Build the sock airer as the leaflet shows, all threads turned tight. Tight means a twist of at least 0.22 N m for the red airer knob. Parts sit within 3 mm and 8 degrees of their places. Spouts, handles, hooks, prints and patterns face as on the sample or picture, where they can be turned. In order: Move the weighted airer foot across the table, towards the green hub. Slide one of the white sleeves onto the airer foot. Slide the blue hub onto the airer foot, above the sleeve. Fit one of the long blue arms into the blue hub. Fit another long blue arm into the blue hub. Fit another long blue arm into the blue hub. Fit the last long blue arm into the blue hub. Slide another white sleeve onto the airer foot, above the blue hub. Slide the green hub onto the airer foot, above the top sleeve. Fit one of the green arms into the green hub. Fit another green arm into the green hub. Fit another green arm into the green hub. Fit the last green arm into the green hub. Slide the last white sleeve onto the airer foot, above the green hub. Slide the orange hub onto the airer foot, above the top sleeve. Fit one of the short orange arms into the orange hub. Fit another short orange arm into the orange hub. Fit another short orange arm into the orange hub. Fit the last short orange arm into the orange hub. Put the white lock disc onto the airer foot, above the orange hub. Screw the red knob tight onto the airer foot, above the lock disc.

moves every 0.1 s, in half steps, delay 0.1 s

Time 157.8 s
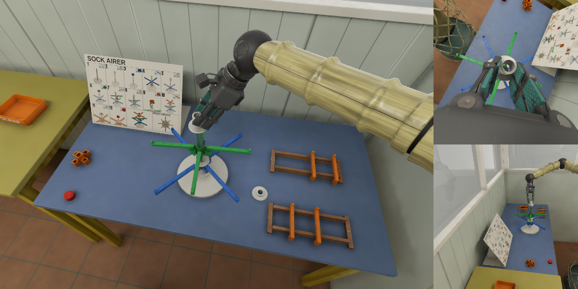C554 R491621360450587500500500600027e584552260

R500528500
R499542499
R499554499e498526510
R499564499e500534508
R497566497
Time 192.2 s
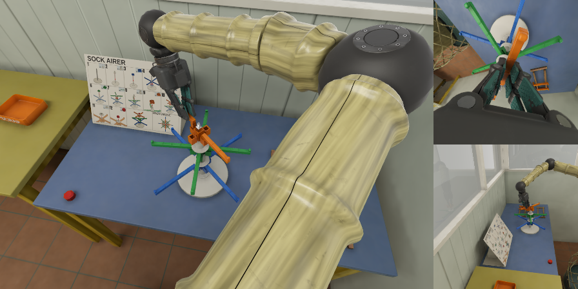C554 R477627372523593472577500564011e546545305

R497516500e498514504
R499520499499500499500e498512504
R500522500
R500524500499500499500
R500522500497500500500
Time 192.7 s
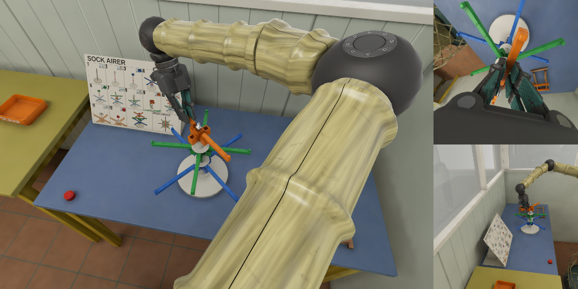C554 R476631372525592471577499564011e544548307

R500520500497500500500
R499518499499502499500
R499516499
R499516499
R499516499
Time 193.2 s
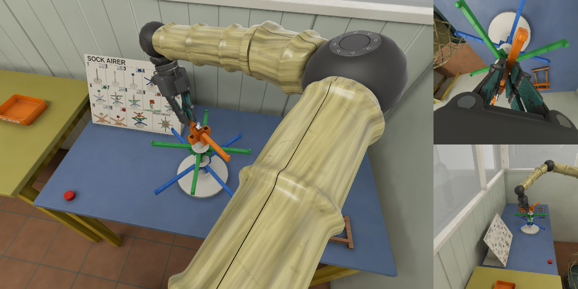C554 R476633372527591468577499564011e542548308

hold
R499514499503500503510
R499508499503500503508
R499500499501500501518
R500490500
R499492499501502501500
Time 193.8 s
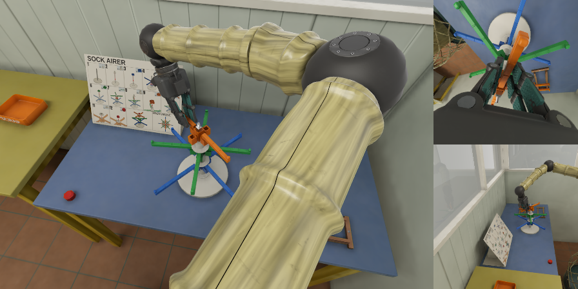C554 R476634372527591469576499564023e542548308

R501498499e507506496
R501498501e506508497
R496492504
R488478508
R483458517
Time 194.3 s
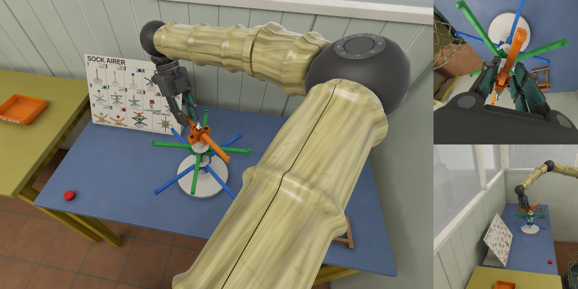C554 R476632373526592469577500564029e542547308

R487446521e477456505
R525460515500508500500e496452490
R565484504500514500500e528476474
R592510495501518501500e550500463
R602526491501520501500e559512458
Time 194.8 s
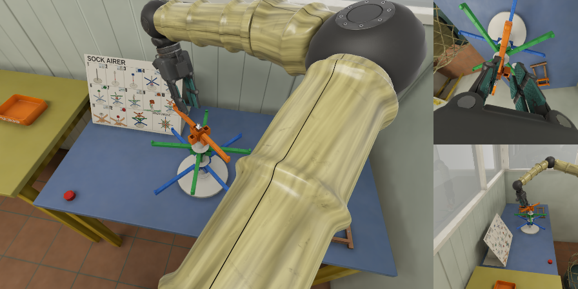C554 R483623376524592468581500558029e546540304

R599534491501520501500e558522459
R595536490500518500500e553526460
R596540488500518500500e549526462
R595542490501518499500e545526463
R595544490501520499500
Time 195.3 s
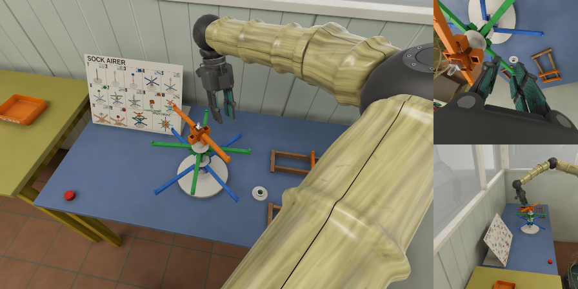C554 R511633373516592464591500542029e560547293

R594546488501520501500
R594546488501518501500e536526466
R592544489501518499500e535530464
R591546491501518499500e530532468
R591546491501518499500e525526474
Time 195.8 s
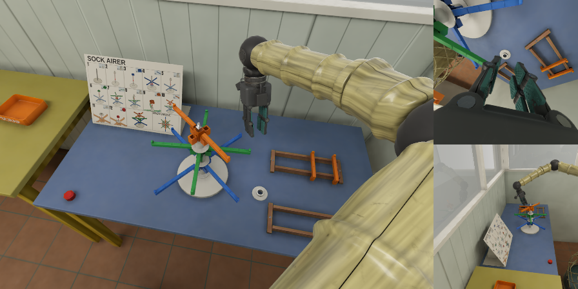C554 R537646370509592463597500525029e570554283

R592546489501518499500e522526476
R592546489501518499500e520530478
R592548489503518500500e519530479
R589550489503518500500e514530486
R588552491501520499500e510532488
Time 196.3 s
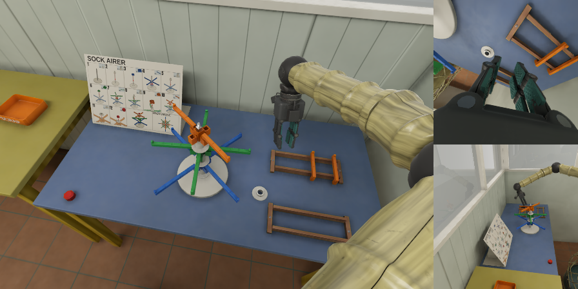C554 R563660368502593463600501507029e575562278

R587554489501520499500e509540492
R585556491501518499500
R584556492501518499500
R572552492501516499500
R558544494503512497500
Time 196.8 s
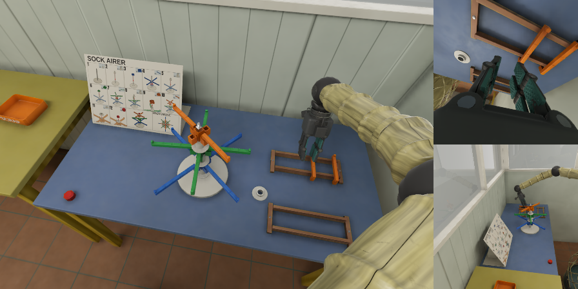C554 R587675365495593463599501488029e575573277

R538528497503508497500e500530500
R523516498501506499500e499518501
R510506499e499506501
hold
hold
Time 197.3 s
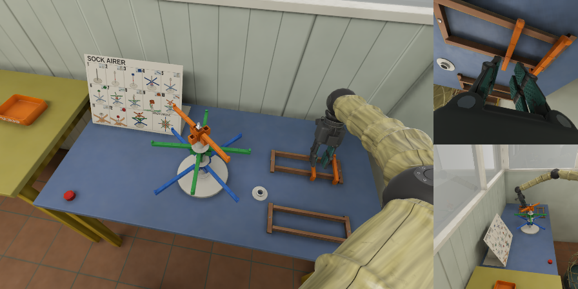C554 R596681364493593465598500482029e575577278

hold
R497512500
R497528500
R497542500
R499546499
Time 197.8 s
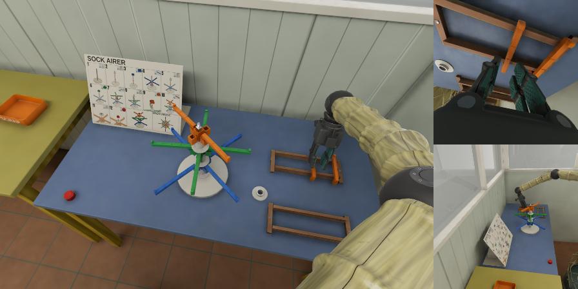C554 R595685364494593465598500482029e573580279

R499536499
R499522501
R499508501
R499502499
hold
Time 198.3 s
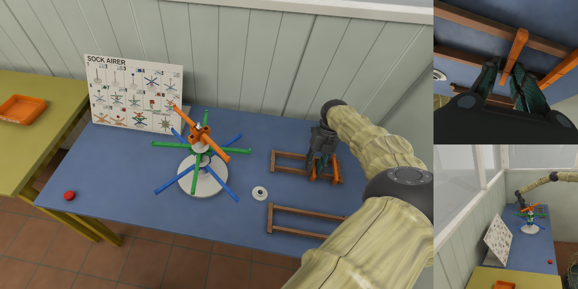C554 R595693364494593465598500482029e572584281

R499498499500500500470
hold
hold
hold
hold
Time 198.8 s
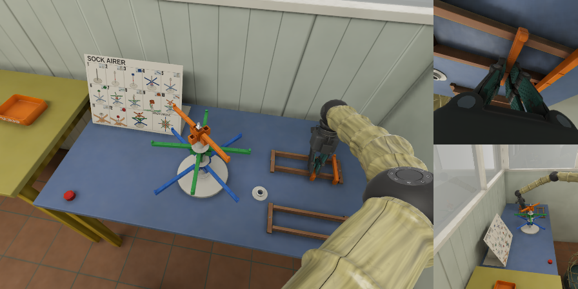C554 R595693364494593465598500482011e572583281

hold
R500488500
R497472500e509488492
R494446500e516474482
R490426501500502500500
R469414505500508500500
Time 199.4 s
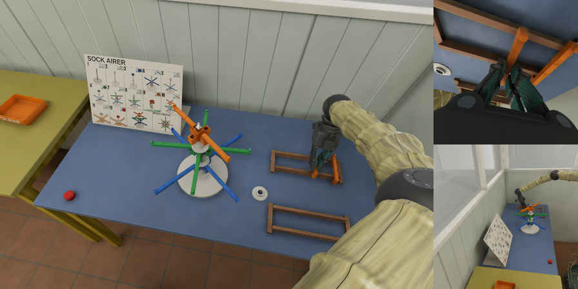C554 R594682364494594465598500482011e575577278

R445414506500512500500
R423422509499516501500e512460483
R412432509499520501500
R411438511499520501500
R406438512499520501500
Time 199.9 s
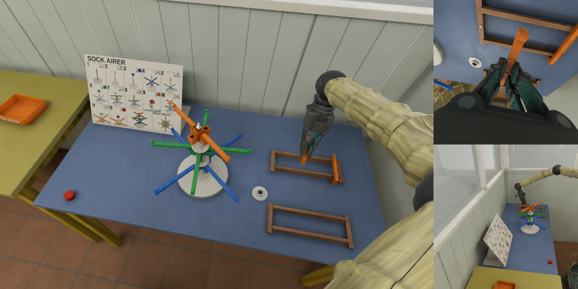C554 R575662367489594467594500467011e578565274

R404438512499522501500e500472494
R405438513499522501500
R405440513500520503500
R405438513501520501500e494470506
R404438512500522500500e493474507
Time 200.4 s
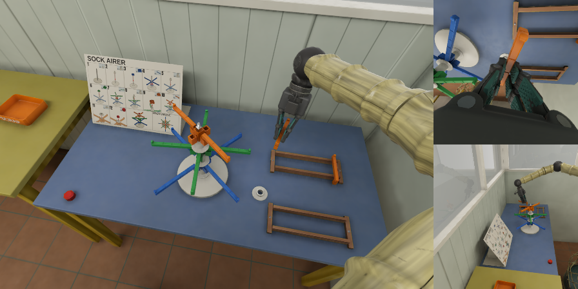C554 R549645370482594470586500449011e577556273

R406438512499522501500e490474510
R406438512499520501500e487472512
R406438512500520500500e487472512
R406440512501520501500
R406440512500520503500
